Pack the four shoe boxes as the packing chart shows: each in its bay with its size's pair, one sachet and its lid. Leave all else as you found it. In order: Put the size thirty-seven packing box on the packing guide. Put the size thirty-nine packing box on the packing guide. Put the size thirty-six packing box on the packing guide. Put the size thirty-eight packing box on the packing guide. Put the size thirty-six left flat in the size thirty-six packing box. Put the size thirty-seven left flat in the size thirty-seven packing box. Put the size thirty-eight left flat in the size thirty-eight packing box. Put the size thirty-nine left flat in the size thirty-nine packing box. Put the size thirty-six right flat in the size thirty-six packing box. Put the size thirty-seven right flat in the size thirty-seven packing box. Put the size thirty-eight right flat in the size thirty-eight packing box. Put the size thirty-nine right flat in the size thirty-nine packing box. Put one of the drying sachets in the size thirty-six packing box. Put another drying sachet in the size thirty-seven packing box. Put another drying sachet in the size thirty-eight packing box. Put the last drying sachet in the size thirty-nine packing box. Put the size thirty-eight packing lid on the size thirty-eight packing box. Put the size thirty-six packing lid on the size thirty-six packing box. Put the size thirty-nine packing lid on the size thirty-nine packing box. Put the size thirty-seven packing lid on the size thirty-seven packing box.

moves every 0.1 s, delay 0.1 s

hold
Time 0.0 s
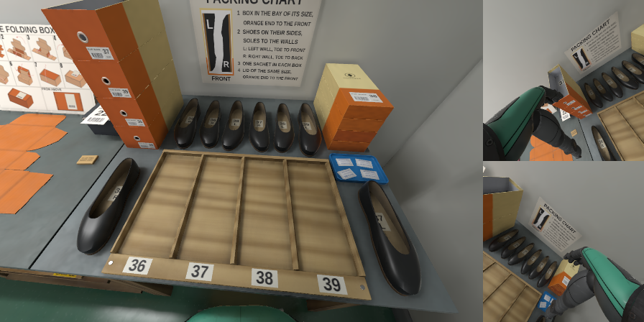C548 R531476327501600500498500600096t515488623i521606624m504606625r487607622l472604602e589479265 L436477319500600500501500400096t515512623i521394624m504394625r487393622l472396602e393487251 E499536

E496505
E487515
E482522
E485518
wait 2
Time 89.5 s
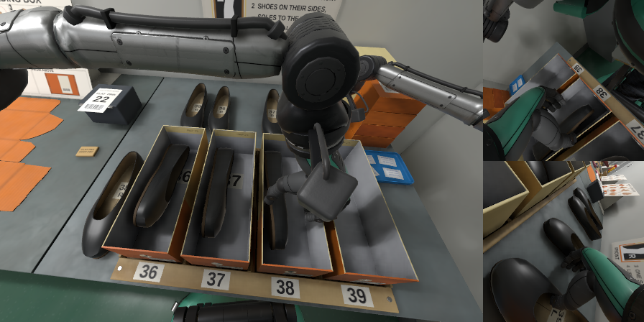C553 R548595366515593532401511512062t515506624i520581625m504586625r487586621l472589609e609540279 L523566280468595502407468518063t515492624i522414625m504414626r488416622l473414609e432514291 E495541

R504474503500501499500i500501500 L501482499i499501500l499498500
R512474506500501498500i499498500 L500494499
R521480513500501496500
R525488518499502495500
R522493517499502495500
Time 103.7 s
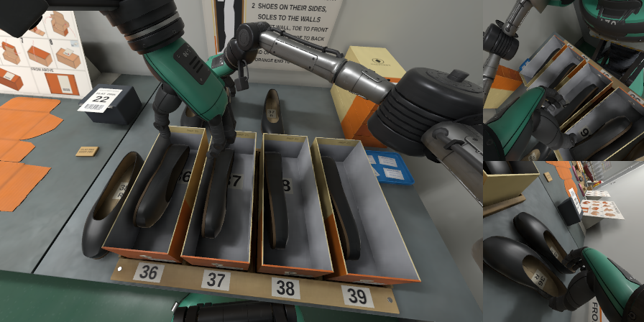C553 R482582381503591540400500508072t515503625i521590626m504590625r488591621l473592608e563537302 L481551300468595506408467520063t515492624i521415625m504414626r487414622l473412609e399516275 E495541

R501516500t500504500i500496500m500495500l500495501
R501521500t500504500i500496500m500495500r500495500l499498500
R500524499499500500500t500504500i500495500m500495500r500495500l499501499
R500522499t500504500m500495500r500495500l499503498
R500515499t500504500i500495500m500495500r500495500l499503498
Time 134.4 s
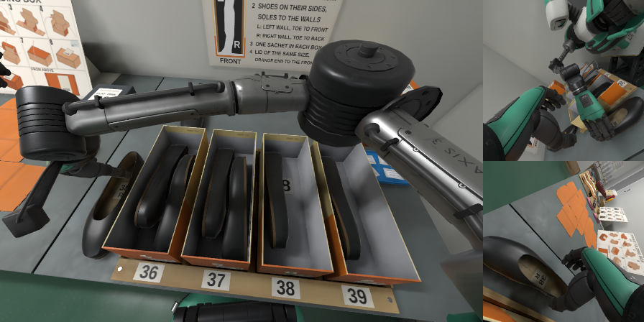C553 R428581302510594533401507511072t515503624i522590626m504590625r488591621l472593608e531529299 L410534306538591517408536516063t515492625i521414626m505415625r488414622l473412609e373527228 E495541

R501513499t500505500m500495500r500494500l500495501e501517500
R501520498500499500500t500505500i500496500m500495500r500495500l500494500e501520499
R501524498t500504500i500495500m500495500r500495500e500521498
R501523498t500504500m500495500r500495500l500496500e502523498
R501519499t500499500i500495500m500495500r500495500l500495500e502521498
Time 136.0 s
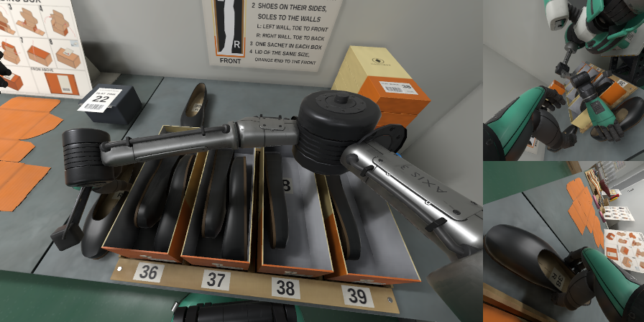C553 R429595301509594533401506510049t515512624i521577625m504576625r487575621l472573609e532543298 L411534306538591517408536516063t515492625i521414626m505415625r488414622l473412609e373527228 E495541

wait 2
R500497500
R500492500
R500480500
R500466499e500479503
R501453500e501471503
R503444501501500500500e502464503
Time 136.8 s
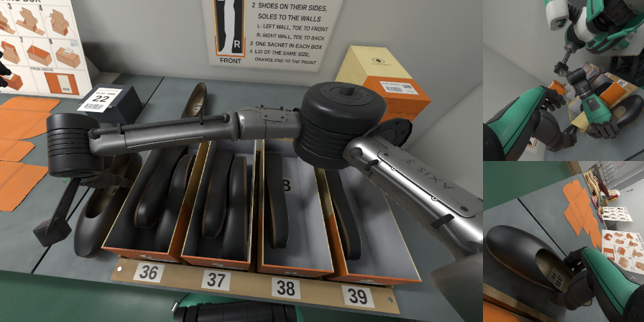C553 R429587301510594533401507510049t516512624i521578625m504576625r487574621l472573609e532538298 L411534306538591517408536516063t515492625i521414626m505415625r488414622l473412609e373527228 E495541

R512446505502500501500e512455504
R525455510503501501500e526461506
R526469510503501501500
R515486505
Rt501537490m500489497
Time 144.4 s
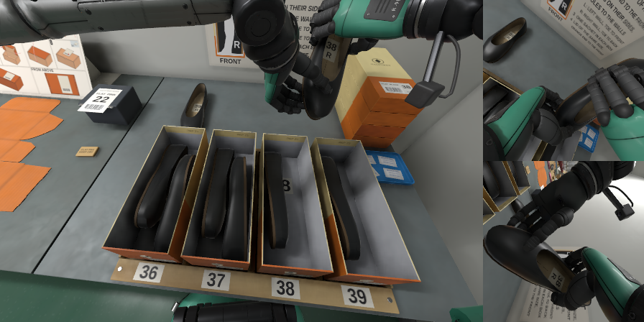C553 R544534352503561579405478521051t515511624i521578625m504576626r488575621l472573609e626526253 L537548331587549504538436433030t515477624i521432626m504433626r488433622l472436609e424513288 E495541

R501493495t500499500i500502500m500502500r500502500l500503500
R502487491t500499500i500502500m500503500r500503500l500503500
R504479485t500496500i500506500m500506500r500506500l500507500
R510472481t500493500i500510500m500510500r500511500l500515499 Lt500465486i500521493r500503499
R524469484t500493500i500510500m500511500r500512500l500515499
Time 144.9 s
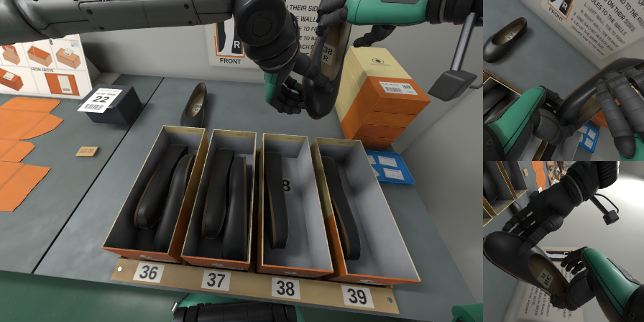C553 R546527347503561579405478521059t515508624i521583626m504581626r488580621l472579609e626525250 L537548331587549504539436434029t518477624i520431626m504434625r488436621l472436609e424513288 E495541

R539471490t500496500i500505500
R553474498t500499500m500503500
R561477503 L499499500501502501500t498465487
R563479505 L498500499505505501500
R559480505 L496500499509510502500
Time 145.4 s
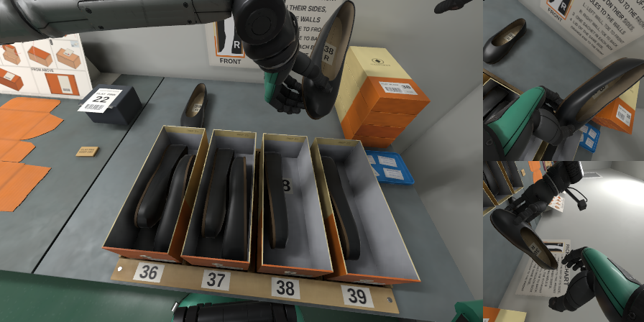C553 R571513344503561580405478521072t515503624i521590626m504590626r488591621l472592608e629526239 L537548331587550503538437432029t517477624i521431626m504434625r488435621l472436609e424513288 E495541

R544484503 L493501499513516504500
R529489502 L490501499517521505500e482503494
R514495501 L489502498520524505500e481503493
L489501497521526505500e480504492
R500499500500500500500 L489501497522526506500t498465486
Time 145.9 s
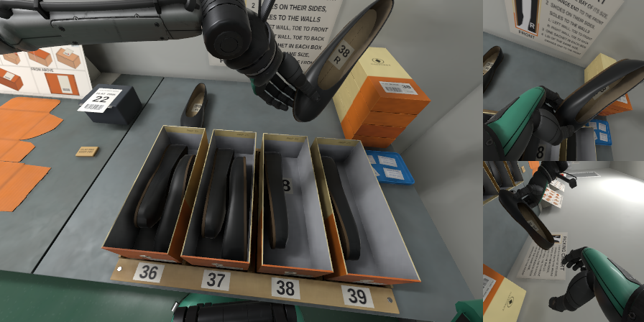C553 R589507346503561579405478521072t515503624i521590626m504590626r488591621l472592608e629526237 L533549330581558488513463408029t517477624i521432626m504434625r488435621l472436609e417515286 E495541

L490501497522526506500
L490502496521526506500
L491501496521526505500
L492500495521525505500
L495500493521525506500e494503497
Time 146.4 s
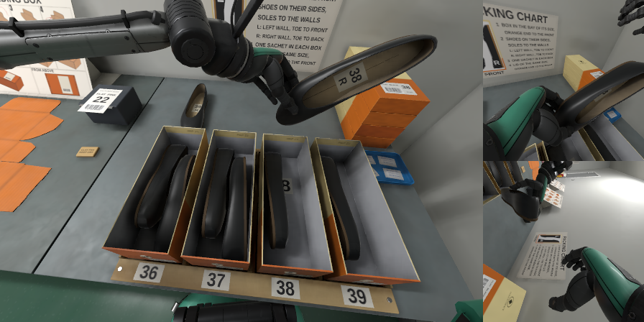C553 R589507346503561579405478521072t515503624i521590626m504590626r488591621l472592608e629526237 L527551327565573479468501405029t514477624i521432626m504433625r487434621l472436609e408518282 E495541

L500499489521526506500
L504498485521526506500
L506498482522526505500
L507498481521526505500t502464487i499519494r501504499
L508498481521526506500
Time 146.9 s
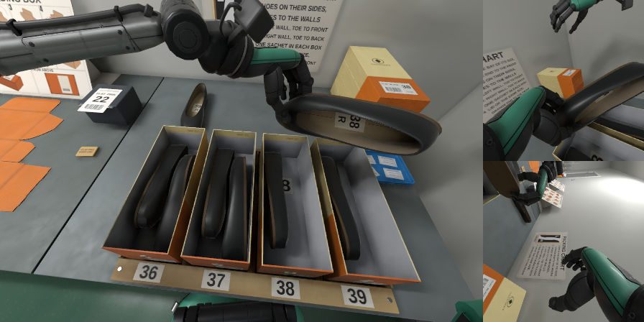C553 R589507346503561579405478521072t515503624i521590626m504590626r488591621l472592608e629526237 L527551320546587485427528438029t513477624i521433626m504433625r487433621l472436609e407522282 E495541

L508498481521526506500
L508498481521526506500e511504506
L507498481521526506500e509502505
L506500482519524505500e510503505
L505504485516521504500t503464487e510504505
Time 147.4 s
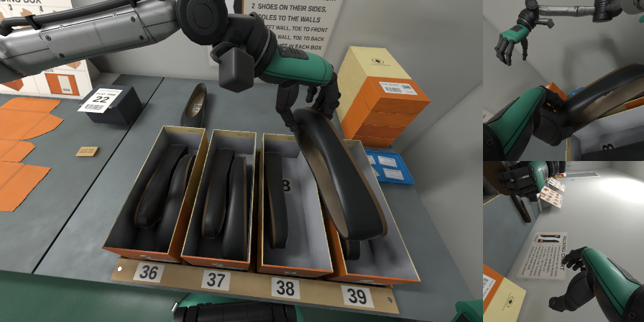C553 R589507346503561579405478521072t515503624i521590626m504590626r488591621l472592608e629526237 L531550311532595503406532492029t513477624i521433626m504433625r488433621l472436609e412525285 E495541

L504505489511515503500e508504504
L502506494506508502500
L500503497503504501500
L500501499
Lt504464487
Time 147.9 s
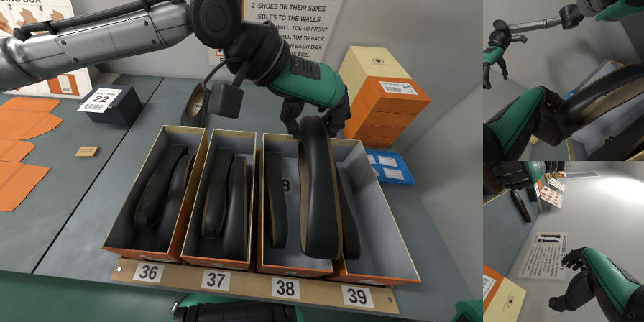C553 R589507346503561579405478521072t515503624i521590626m504590626r488591621l472592608e629525237 L532553307530595512405528515029t513477624i521433626m504433625r488433621l472436609e415526287 E495541

hold
L500500499
L500505500499500500500
L500512500499501501500
L502521500500500501500
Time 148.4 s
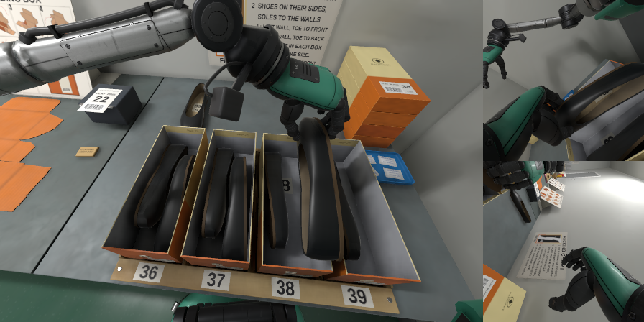C553 R589507346503561579405478521072t515503624i521590626m504590626r488591621l472592608e629525237 L532554308529595511405528515029t514477624i521433626m504433625r488433621l472436609e415527287 E495541

L504527499501499500500
L503527498501499500500e500508500
L501526499501498499500e498507499
L497524500500497498500
L494524500500497497500t505464487
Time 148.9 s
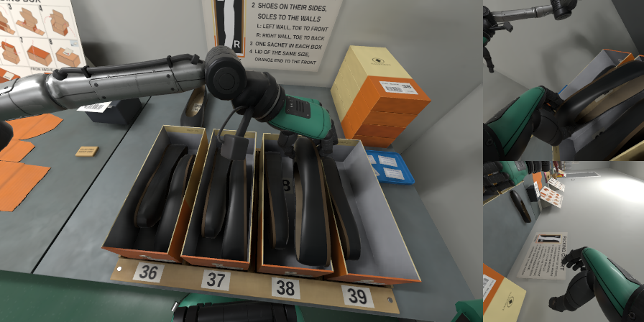C553 R589507346503561579405478521072t515503624i521590626m504590626r488591621l472592608e629525237 L534568307529595513405528514029t514477624i521433626m504433625r488433622l472436609e415532287 E495541

L493521500500498495500
L494518500500498495500
L497512500500499496500
L499507500
L499504500500499499500
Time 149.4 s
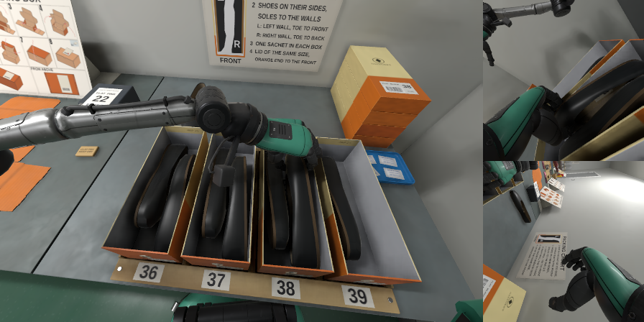C553 R589507346503561579405478521072t515503624i521590626m504590626r488591621l472592608e629525237 L531578307536592514407535511029t514477624i521433626m505433625r488433622l472436609e411539284 E495541

hold
hold
hold
R492504502499500499500 Lt502481495i500510497m500505498r500502499
R482508505498499499500 L500500500t500501500i500501500m500501500r500501500
R467515510497498499500 L500498500i500499500m500499500r500499500l500499500
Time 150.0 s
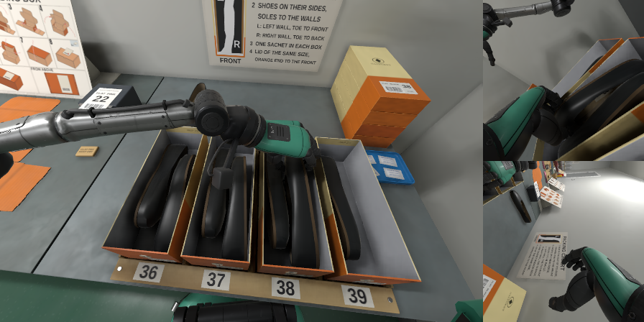C553 R587507346503561579405478521072t515503624i521590626m504590626r488591621l472592608e629525238 L531578308536592514407535511030t514478624i521433626m504433625r488433622l472436609e410540283 E495541

R455521513496498498500 L500495500t500501500i500498500m500498500r500498500l500498500
R448525515495498498500 L499491500t501501500i500498500m500497500r500497500l500497500
R445526516495498498500e492495533 L498486500t501501500i500497500m500497500r500497500l500496500
R444526516495498498500e490493535 L496479500t501506500i500492500m500492500r500492500l500488500
R444526516495498498500e487491537 L494473500t500509500i500488500m500488500r500488500l499484500
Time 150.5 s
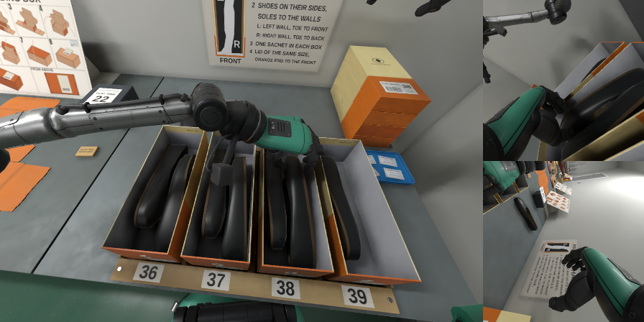C553 R564520353503567574403483519072t515503624i521590626m504590626r488591621l472592608e626524251 L531575308536592514407535510036t515481625i521430626m504430626r488430622l472433609e410539283 E495541

R444527516494498498500e482495540 L486471499t500512500i500486500m500485500r500487500l500482500
R444527517495497498500e478498542 L475469498t500508500m500490500r500490500
R443526516495497499500e474496541 L460473495l501494500
R443526516495498498500 L448480491t500501500
R443526516495498498500 L440483490
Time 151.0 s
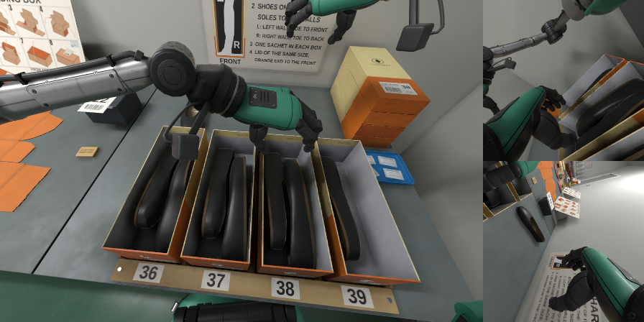C553 R533535361502575566402489516072t515503624i521590626m504590626r488591621l472592608e615521272 L519561306536592515407535510063t515493625i521414626m504414626r488415622l472412609e400533277 E495541

R444528516495498498500 L437486490e459499454
R444527517495498498500 L439488490e464497452
R444527517495497498500e454500533 L445488491e472497454
R444526517495497498500e451501529 L458491493e483497465
R445526517495498498500e447504525 L472494495e490497477
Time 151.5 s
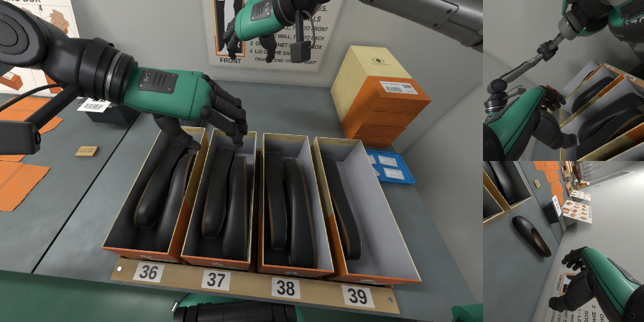C553 R502550370503582558401494513072t515503624i521590626m504590626r488591621l472592608e593521293 L488552301536592515407535510064t515493625i521414626m504414626r488414622l473412609e380532253 E495541

R445527517495498499500e444508521 L486498498
R445528517495498499500e440510516
R450529517496498499500
R456531515497498499500
R466533513
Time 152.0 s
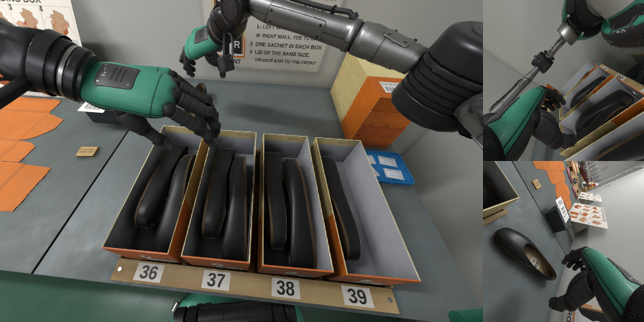C553 R473565378504587549400499509072t515503624i521590626m504590626r488591621l472592608e561526303 L480551300536592515407535510064t515493625i521414626m504414626r488414622l473412609e377532246 E495541

R476533511
R486527509501500500500
R493518507
R498509504
hold
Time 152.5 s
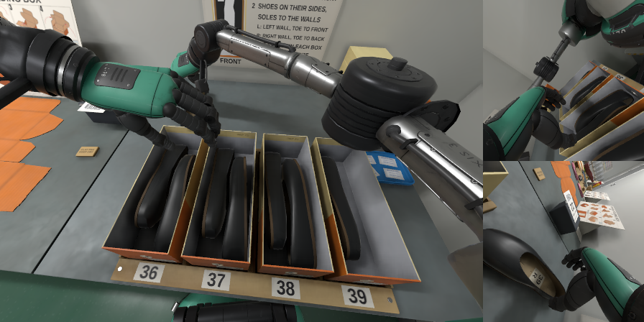C553 R460580383504588548400500508072t515503624i521590626m504590626r488591621l472592608e542534301 L480551300536592514407535510064t515493625i521414626m504414626r488414622l473412609e377532246 E495541

hold
hold
R500500500
Rt500503500i500498500m500497500r500497500l501497501
R500504499t500505500i500496500m500495500r500494500l501495501
R500509499i500496500
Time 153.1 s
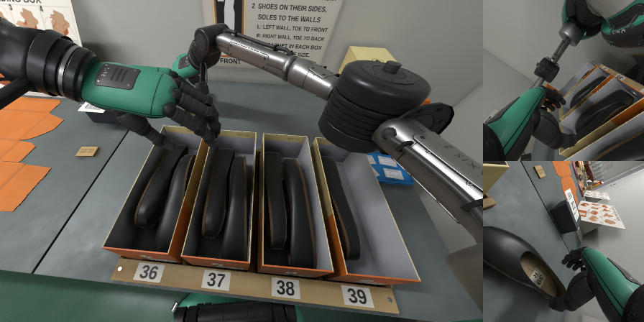C553 R460581383504588548400500508071t515503624i521590626m504590626r488590621l472592608e542534301 L480551300536592514407535510064t515493625i521414626m504414626r488414622l473412609e377532246 E495541

R501517499t500505500i500496500m500495500r500495500l500496500
R501522499t500504500i500496500m500495500r500495500l500496500
R501524499t500504500i500496500m500495500r500495500l500496500
R500521499t500504500i500496500m500495500r500495500l500496500
R500515499t500499500i500495500m500494500r500495500l500496500
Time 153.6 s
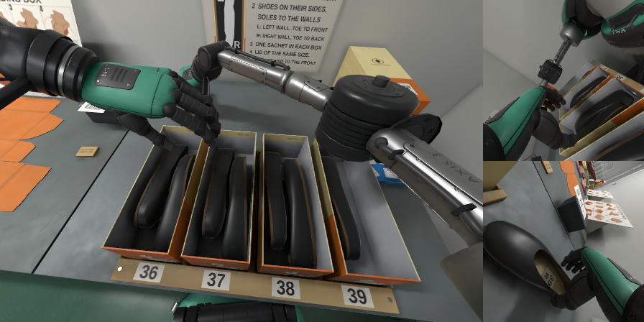C553 R460591383504588548400500509058t515509624i521583626m504582626r488581621l473583609e541539301 L480551300536592514407535510064t515493625i521414626m504414626r488414622l473412609e377532246 E495541

R500508499t500499500i500495500m500494500r500495500l500496500e499501500
R500504499i500495500m500494500r500495500l500496500
Ri500498500m500499500r500495500l500496500
Rt501514499i500494499m500496498l500496500
R501500500t502529496i500488498m500494498
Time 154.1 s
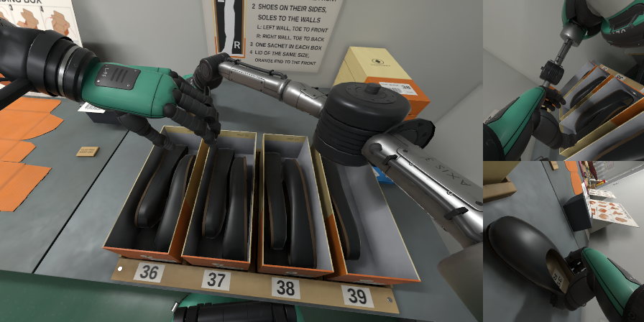C553 R460595383504587548400500508054t515508624i521578626m504576626r488575621l473577609e541541301 L480551300536592515407535510064t515493625i521414626m504414626r488414622l473412609e378532247 E495541

Rt503539492i500482497m500490497r500496499
Rt503537492i500482496r500495499
Rt503538491i499480496m500487497l500497500
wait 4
R500499500
R500496500
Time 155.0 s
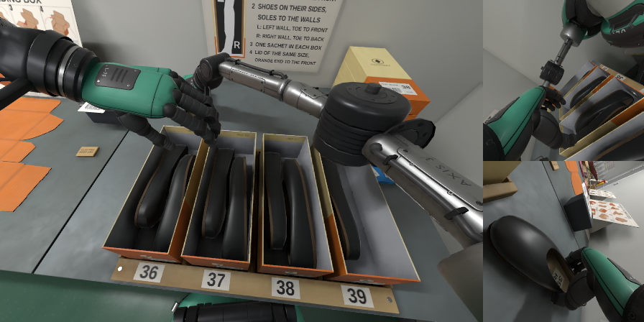C553 R460595383504587548400500508050t514511625i520577625m504575626r487575621l473572609e541541301 L480551300536592515407535510064t515493625i521414626m504414626r488414622l473412609e377532247 E495541

R500490500
R503478500 L500499499499500500500
R509467499501500501500 L501499500499499500500
R521460496504501502500 L505498503496495499500
R534459494507502502500e555477504 L509497506491490497500
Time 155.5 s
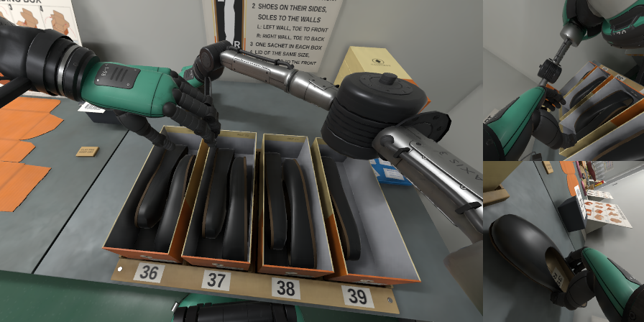C553 R462587382504587549400499508050t516512625i520578625m504575626r487574621l473572609e545537302 L480551300536592514407535510064t515493625i521414626m504414626r488414622l473412609e378532247 E495541

R546460492509503503500e565477498 L514494511485483495500
R553463489509503503500e567482491 L518492514481478495500
R556465485510503503500t500537491i500479496e566487484 L519492516479475494500
R555467481510502503500e564491477 L519492516478474494500
R554469476510502503500e562494470 L519492516478473493500
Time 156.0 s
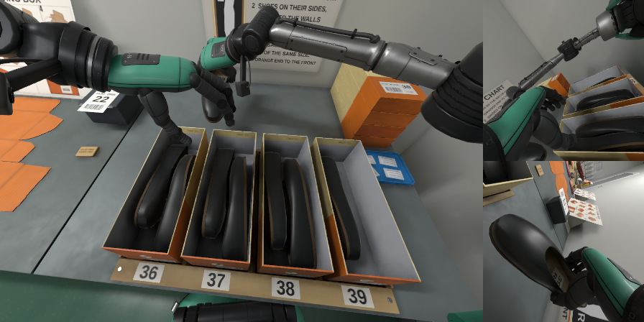C553 R486566378502577563401492513050t516512625i520578626m504575626r487574621l473572609e579527299 L488548306541591499414539469064t515493625i521414626m504414626r488414622l473412609e380530252 E495541

R554471473510503503500e557497465 L520492516478473493500
R555471471511503504500e553498459 L520491515478474493500
R555472471511503503500 L519492515478474494500
R555471472510503503500t499537490i500479495 L519493515478473494500
R554472472510503503500 L518493516478473494500
